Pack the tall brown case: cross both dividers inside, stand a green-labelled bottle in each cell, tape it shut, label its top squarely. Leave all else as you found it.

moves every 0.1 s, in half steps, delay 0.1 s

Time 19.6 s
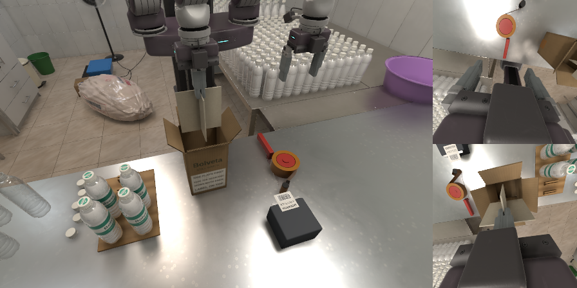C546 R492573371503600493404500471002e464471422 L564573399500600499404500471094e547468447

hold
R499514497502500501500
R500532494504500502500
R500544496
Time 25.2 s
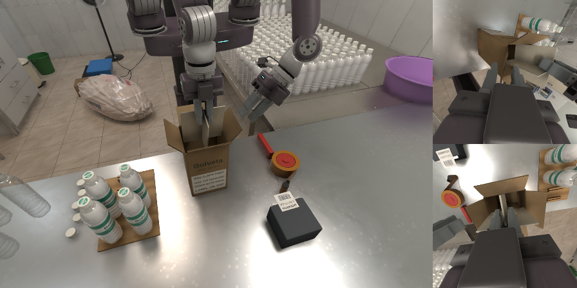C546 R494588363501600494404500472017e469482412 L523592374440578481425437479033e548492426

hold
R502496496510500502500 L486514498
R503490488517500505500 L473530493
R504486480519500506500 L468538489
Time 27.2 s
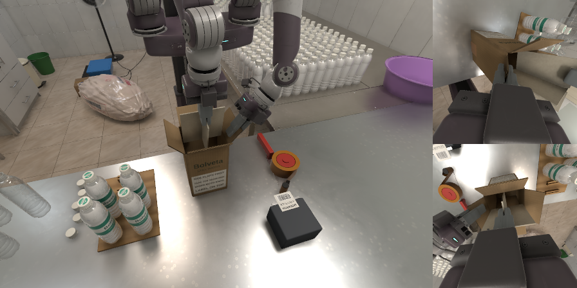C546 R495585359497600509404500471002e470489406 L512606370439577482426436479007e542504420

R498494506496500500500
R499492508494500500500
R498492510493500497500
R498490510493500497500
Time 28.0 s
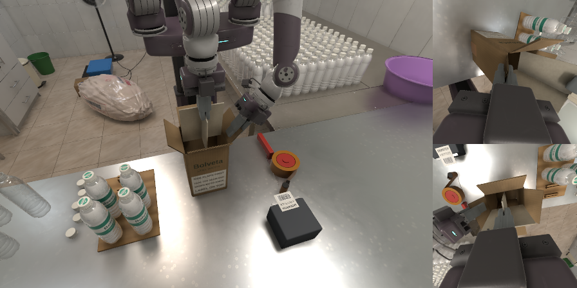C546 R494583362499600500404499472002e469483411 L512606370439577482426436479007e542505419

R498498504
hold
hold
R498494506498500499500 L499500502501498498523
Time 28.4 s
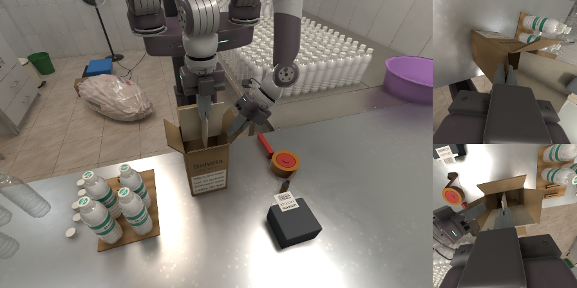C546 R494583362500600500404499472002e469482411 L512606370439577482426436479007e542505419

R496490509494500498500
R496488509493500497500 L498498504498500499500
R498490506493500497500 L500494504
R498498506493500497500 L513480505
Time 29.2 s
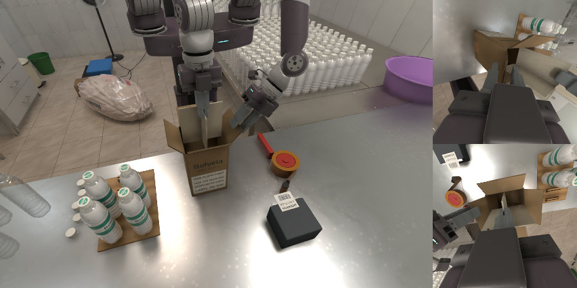C546 R494583363503600491404500472002e467479414 L518599372439577481426436479030e545499422

R497520512492500499500 L547446528
R498512510 L553440539
R498504506498500499500 L559434546
R498498504 L561434547
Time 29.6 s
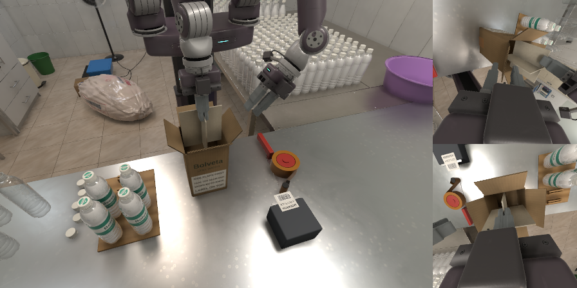C546 R493587365504599487404500472002e467479415 L529587378440577481426437479030e550489429

L559440546
L546452536
L529468525
L514482512
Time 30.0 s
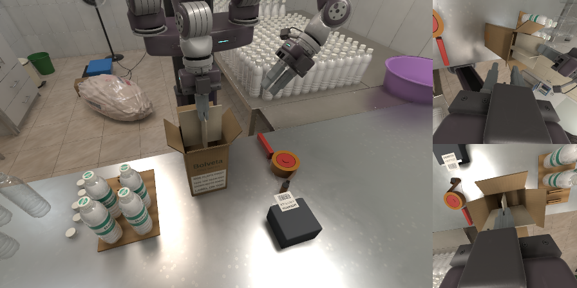C546 R493587365504599487404500472002e467479415 L540575386440577480426437479030e555480439

L504492506
hold
hold
hold
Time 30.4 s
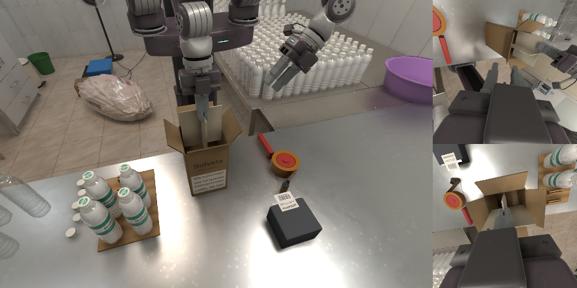C546 R493587365504599487404500472002e467479415 L541574387439577481426437479030e556479441

R498518504498502499500
R498538506 L499498502
R497554503
R497564503
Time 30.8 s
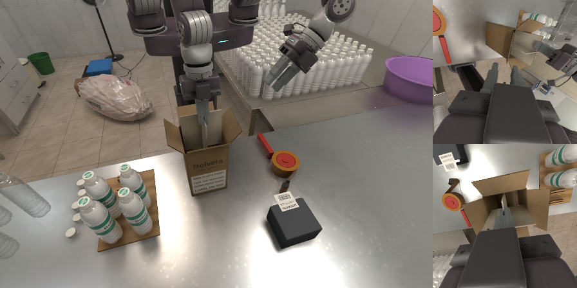C546 R493592366504599486404500472002e468481414 L541574388440577481426437479030e556479441

R498574504
R498580504498500499500
R498582504
R498580504
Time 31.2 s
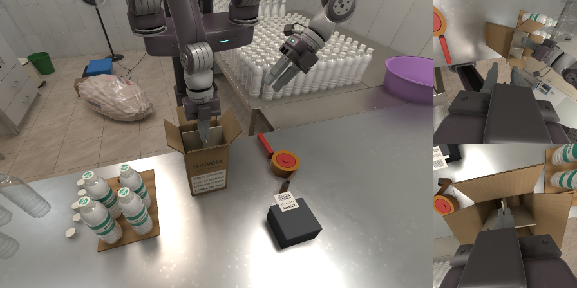C546 R493609366504599486404500472002e472491408 L541574387440577481426437479030e556479440

R499578502
R497576501
R497560501
R497544501
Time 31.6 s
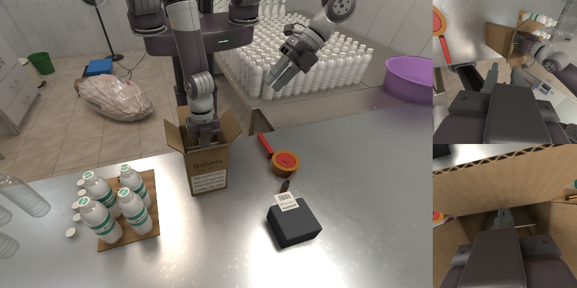C546 R493626366504599486404500473002e475505403 L541574387440577481426437479030e556479441

R498532504
R498526504500500500522
R498514504500500500500
R499504502
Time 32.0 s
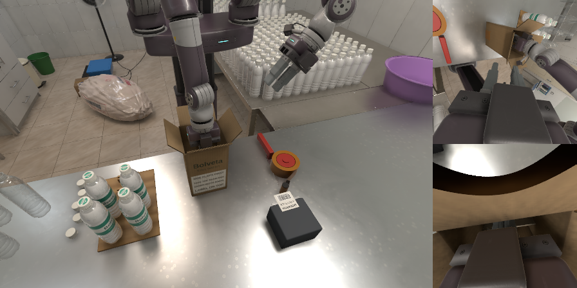C546 R493633366504599486404500472021e476512401 L541574387440577481426437479030e556479441

hold
R497498501
R497498501
hold
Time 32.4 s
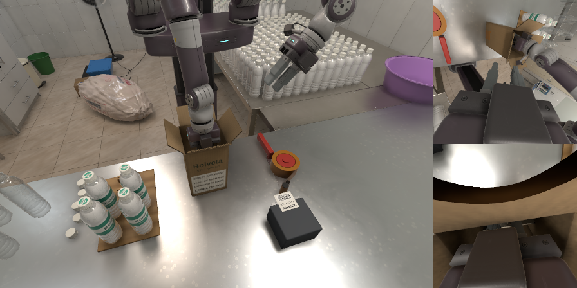C546 R493633366504599486404500473024e476512401 L541574387439577481426437479030e556479441

hold
R499474502
R499446502
R499418502
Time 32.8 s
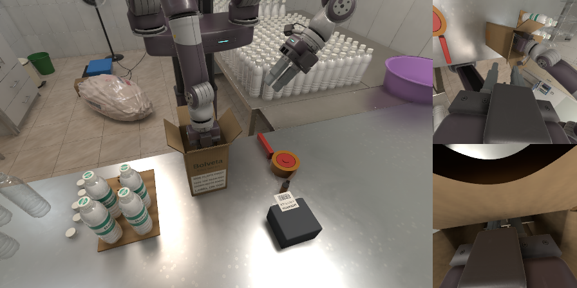C546 R493629366504599486404500472024e476511401 L541574387439577481426437479030e556479441

R498404504
R497394503
R494394500500500500526
R481398494
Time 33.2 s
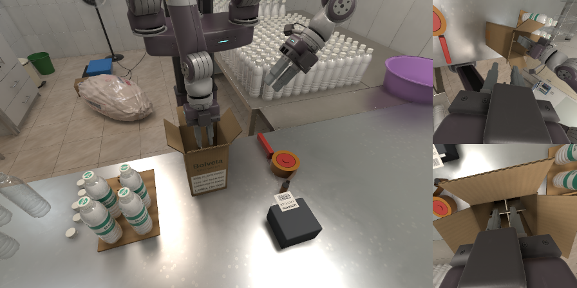C546 R493609366504599485404500472024e473495406 L541574388439577481426437479030e556479440

R463406489502498501500
R437432479502494501500
R414462471502492501500
R402482464502492501500
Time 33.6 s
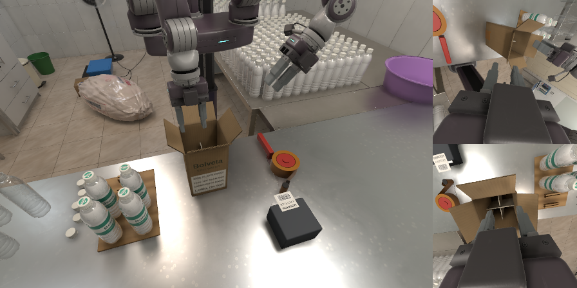C546 R483593362505599485405500470050e464482412 L542574388439577481426437479030e556479440

R399494463502492501500
R400506465502492501500
R401514466499490502500
R403524467499492502500
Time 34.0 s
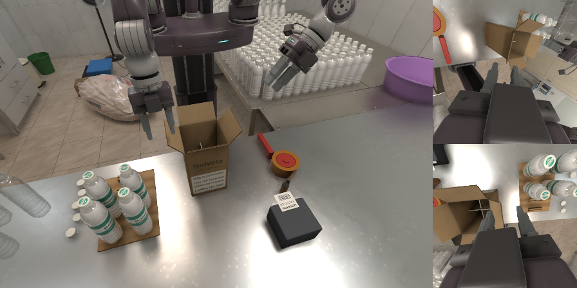C546 R463592354506599487407501464050e452482407 L541574387439577481426437479030e556479440

R407534468499492502500
R414546471499494502500
R423550473499494502500
R441542480
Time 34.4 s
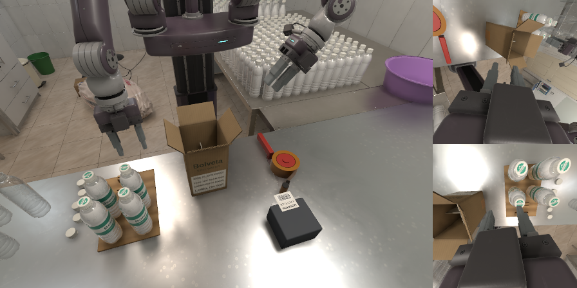C546 R444601347507599488409501458050e441489400 L541574387440577481426437479030e556479441

R460528488499498502500
R478514495
R492504499
R499500502
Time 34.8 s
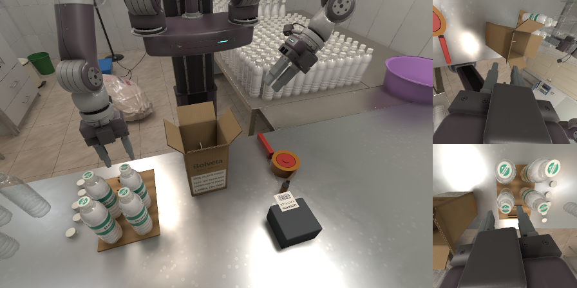C546 R437606344506599488410501457050e436496396 L541574387440577481425437479030e556479441

hold
hold
R500514500500498500500
R500530500
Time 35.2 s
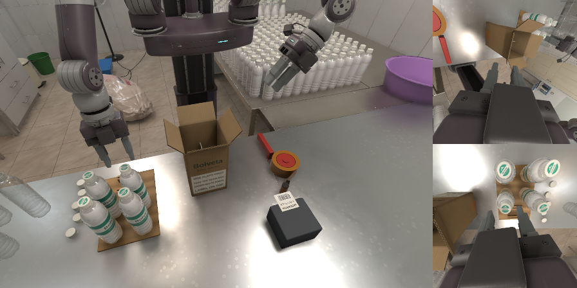C546 R437607343506599488410500457050e436496396 L541574387440577481426437479030e556479441

R499538502
R499538502
R499534502
R499526502
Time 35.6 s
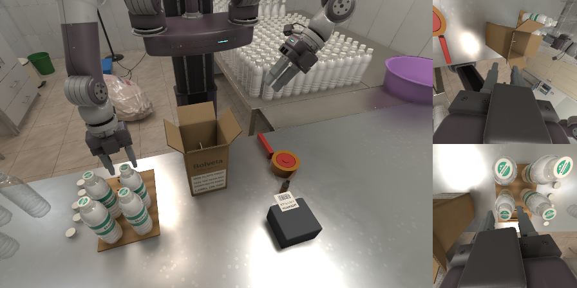C546 R437615343506599488410500456050e436502394 L541574387440577481426437479030e556479440

R500514504
hold
R501498503
R501498503498500499460
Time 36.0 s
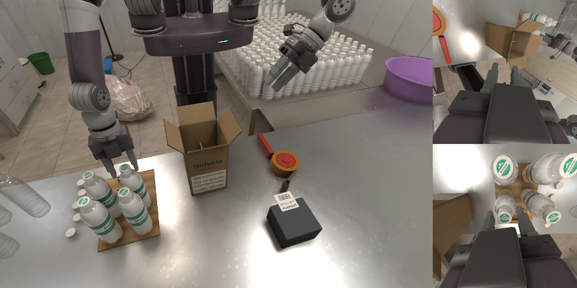C546 R437618343506599488410500456050e436505393 L541574387440577481426437479030e556479441

R499498502498500499460
R499498502500500500460
R500498500500500500490
R501498503500500500490
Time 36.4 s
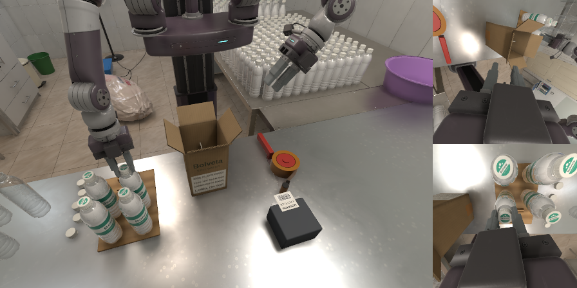C546 R437618343506599488410500456029e435505393 L541574387440577481426437479030e556479441

R501498503500500500490
hold
R499498502
hold
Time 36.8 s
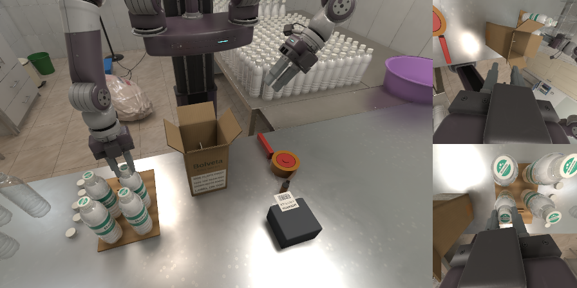C546 R437618343506599488410500456029e436505393 L541574387440577481426437479030e556479441

hold
hold
R501476503
R502450505
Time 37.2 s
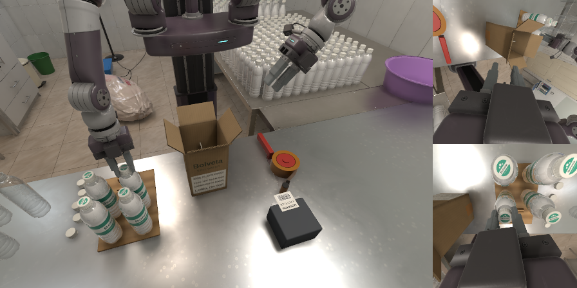C546 R437618343506599488410500456029e436505393 L541574387440577481426437479030e556479441

R505424509
R510408517498502499500
R512394522498504499500
R516390524500504500500
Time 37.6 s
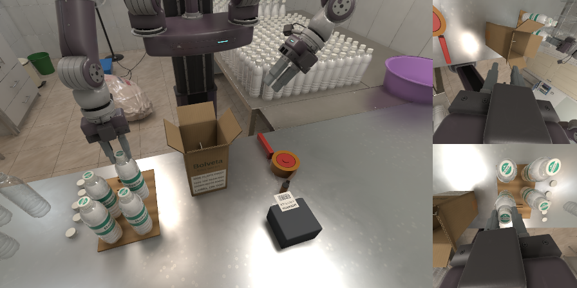C546 R438602345506599488410500457029e436494398 L541574387440577481425437479030e556478441

R516388524499504502500
R516388524499504502500
R516386524498504499500
R516386524498504499500
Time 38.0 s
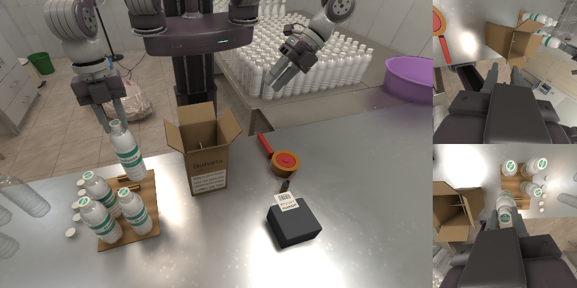C546 R441579350505599488408500460029e439478409 L541574387440577481426437479030e556479441

R514386523498504499500
R516388524500504500500
R525394528500506500500
R538402533
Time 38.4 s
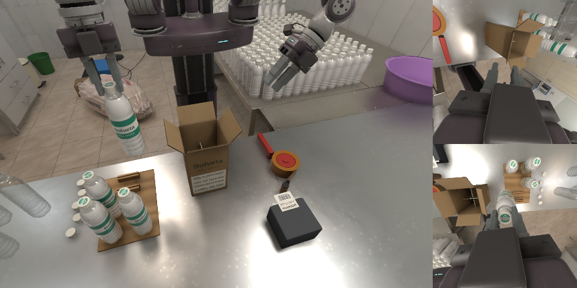C546 R445556355505599488407500463029e440466422 L541574387440577481426437479030e556479440

R563428541498504499500
R585456546498506499500
R596480550498506499500
R601490550500506500500
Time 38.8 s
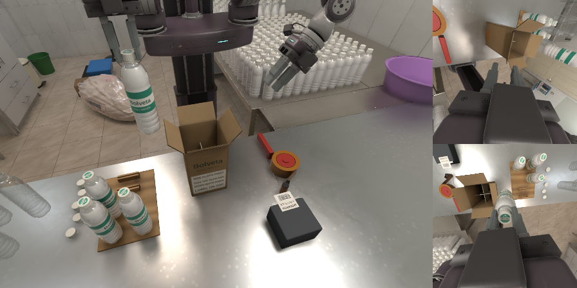C546 R459544363504599487406500466029e444460433 L541574387440577481425437479030e556479440

R601496550501504498500
R601496550501504498500
R600496552501504498500
R596500550501504498500
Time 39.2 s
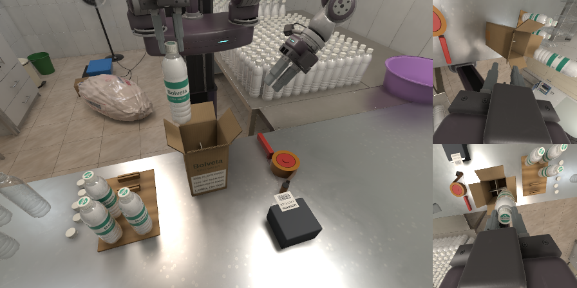C546 R480544374503599487405499470029e450458439 L541574387440577481426437479030e556479440

R582526542499504497500e533502498
R562550534e536508487
R535554521501502498500e529514482
R511544509e518514482
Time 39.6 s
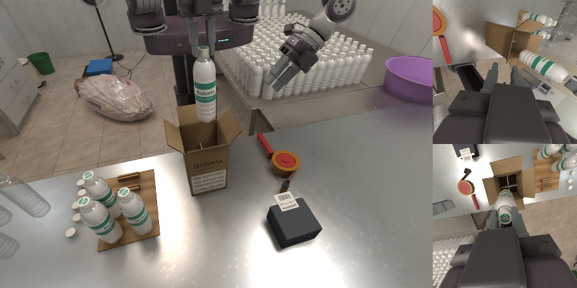C546 R496552382504599486404500472029e457459440 L542574388439577481426437479030e556478440

R498524504e510508487
R497508503
hold
R498496504
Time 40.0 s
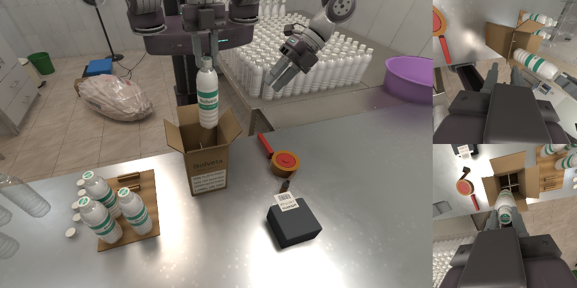C546 R496557382504599487404500472029e460461437 L541574387439577481426437479030e556478440

hold
hold
R501518503502500501500
R503544503
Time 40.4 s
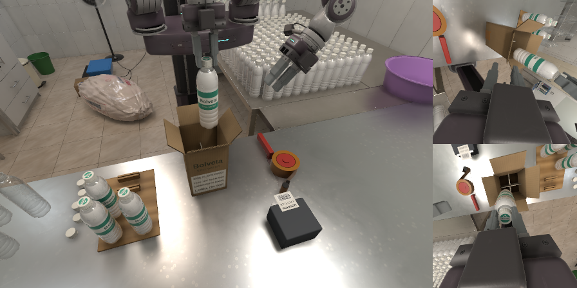C546 R496557382504599487404500472029e460461437 L541574387439577481426437479030e556478440

R502566505
R500576506
R499574508
R499562508
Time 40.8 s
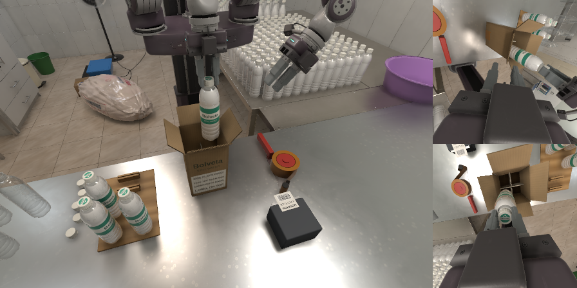C546 R497573383504599487404500472029e464466432 L542574387439577481426437479030e556478440

R498550506
R498540504
R497540503
R497544503
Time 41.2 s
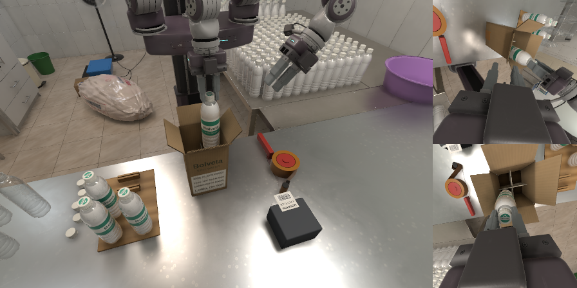C546 R497584383504599487404500472029e468472426 L541574387439577481426437479030e556478440

R497560503
R499574502
R498588504
R498588504
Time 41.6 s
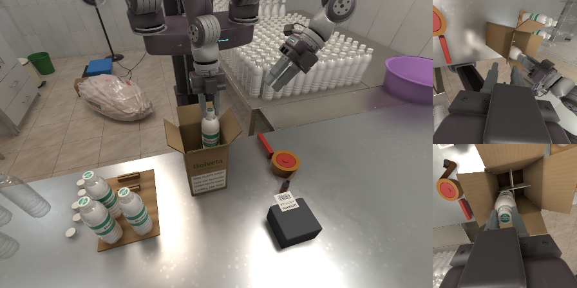C546 R497599383504599487404500473029e473480420 L541574387440577481426437479030e556478440

R498576506
R498558506
R497538503
R497530503500500500510
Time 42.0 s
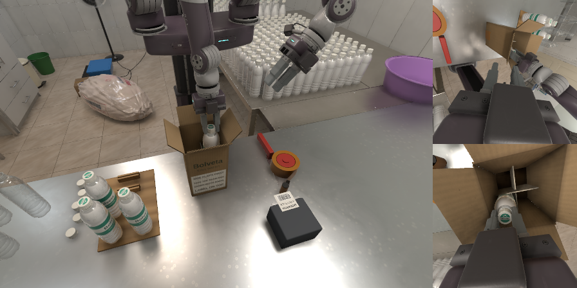C546 R497615383504599487404500472029e478493414 L542574387439577481426437479030e556478440

R498516504500500500507
R498504504
hold
hold
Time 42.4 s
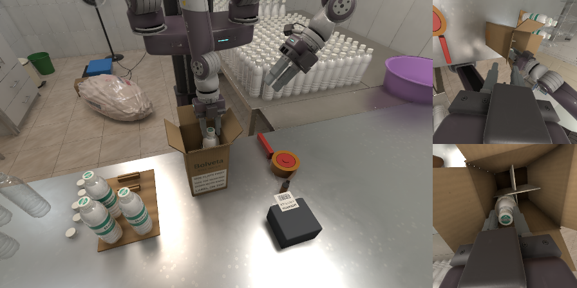C546 R497618383504599487404500473036e479496413 L541574388439577481426437479030e556478440

hold
R497474503
R497444503
R496414500
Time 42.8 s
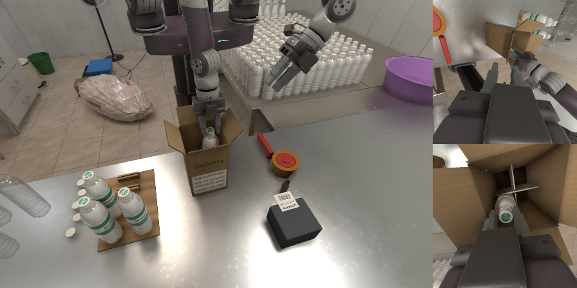C546 R497615383504599487404500473036e478495413 L542574387439577481426437479030e556478440

R488400497500500500513
R472404480
R452422459499500502500
R434452439497500501500
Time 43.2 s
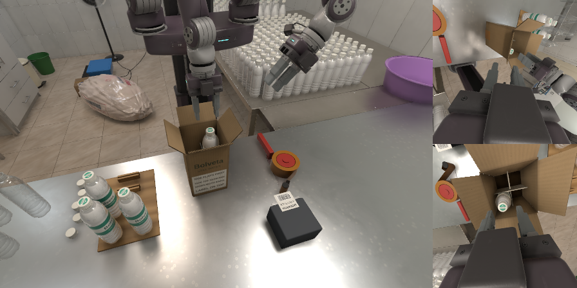C546 R493595380504599487404500473049e471480419 L542574388439577481426437479030e556478440

R424478426496500500500
R420494422494500500500
R419498419494500500500
R420498422494500500500
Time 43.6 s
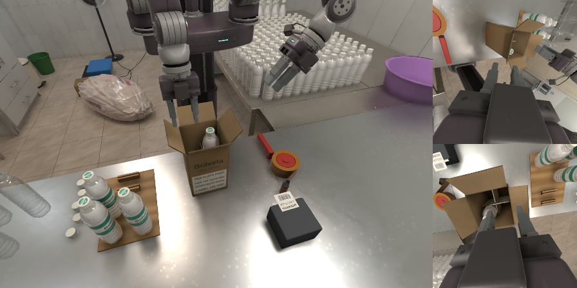C546 R478591364505599484404500472049e461478414 L541574387439577481426437479030e556478440

R420498422494500500500
R420504422494500500500
R422514421494500500500
R425526420494500500500
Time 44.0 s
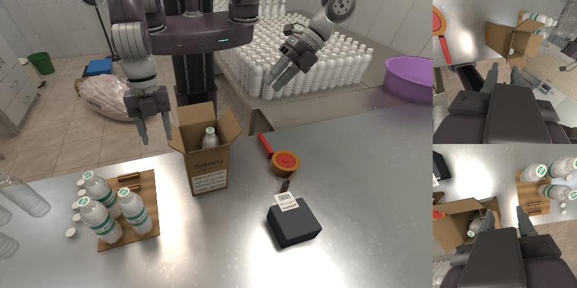C546 R462592347506598481404501472049e452483406 L541574388439577481426437479030e556478440

R428538423494500500500
R433544427493502501500
R440548435493502501500
R454540449494500500500
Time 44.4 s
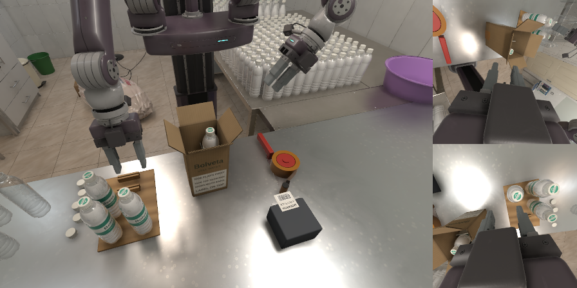C546 R448601330506597477404500473049e443495396 L541574387440577481426437479030e556478440

R469526466
R482512482
R493504495
hold
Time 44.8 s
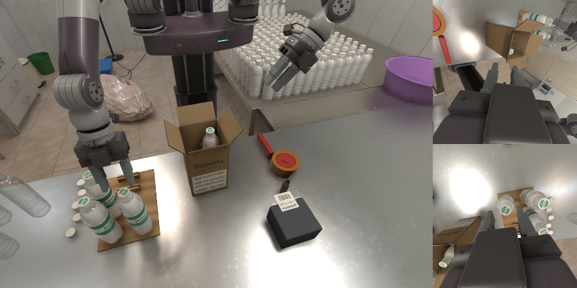C546 R442606323507597476404500472049e439505391 L541574387440577481425437479030e556478440

R499498502
hold
hold
R502514501
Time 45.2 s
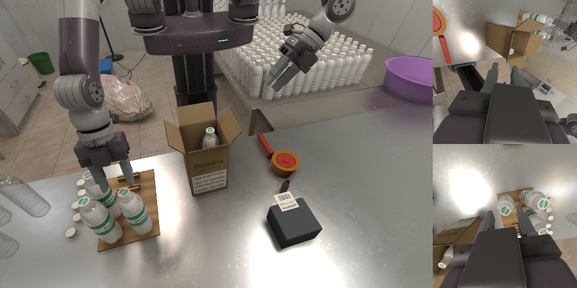C546 R442606323507597475404500472049e439505391 L541574387440577481426437479030e556478440

R502530501498502499500
R501538503
R501536503
R501532503
